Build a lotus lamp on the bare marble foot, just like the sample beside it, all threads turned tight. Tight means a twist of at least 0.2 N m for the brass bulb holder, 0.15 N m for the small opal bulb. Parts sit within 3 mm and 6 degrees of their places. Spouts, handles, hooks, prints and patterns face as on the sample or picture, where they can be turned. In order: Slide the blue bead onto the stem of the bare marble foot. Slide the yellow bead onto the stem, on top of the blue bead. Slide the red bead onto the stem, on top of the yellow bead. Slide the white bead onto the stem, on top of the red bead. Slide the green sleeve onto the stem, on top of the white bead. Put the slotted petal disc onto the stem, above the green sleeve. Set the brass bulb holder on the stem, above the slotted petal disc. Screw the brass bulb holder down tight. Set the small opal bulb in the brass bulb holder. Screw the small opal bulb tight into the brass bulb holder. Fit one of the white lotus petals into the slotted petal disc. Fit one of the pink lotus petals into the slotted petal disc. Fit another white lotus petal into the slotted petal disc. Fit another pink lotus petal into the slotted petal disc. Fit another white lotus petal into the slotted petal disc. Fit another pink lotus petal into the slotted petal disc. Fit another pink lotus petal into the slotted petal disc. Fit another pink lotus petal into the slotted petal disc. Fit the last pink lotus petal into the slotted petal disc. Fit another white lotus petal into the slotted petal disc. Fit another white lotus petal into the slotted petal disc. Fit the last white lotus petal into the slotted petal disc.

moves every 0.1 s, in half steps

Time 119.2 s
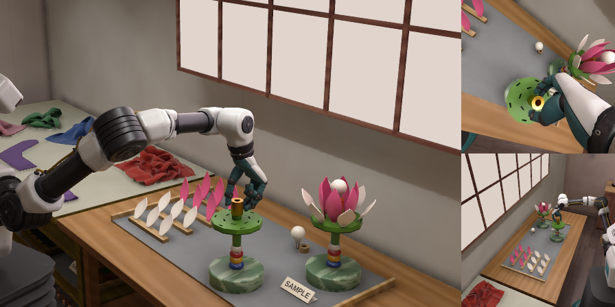C519 R505668643467591476574541554039t515520624i523574625m506574625r490540566l478539559e439605592

R491498503500396500500
R491496503502396500500
R490496500502396500500
R490496500500394500500
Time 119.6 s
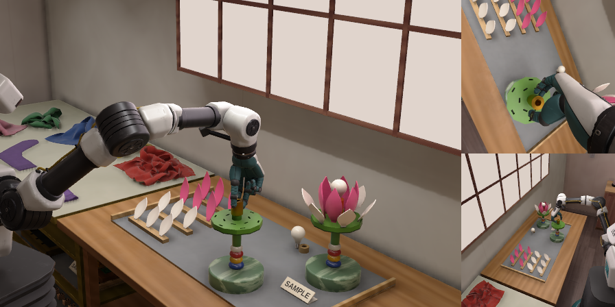C519 R505668643490591461521541589039t515520624i523574625m506574625r490540566l479539560e440604597

R490498500500392500500
R490496498500388500500
R488496496500384500500
R489496494500380500500
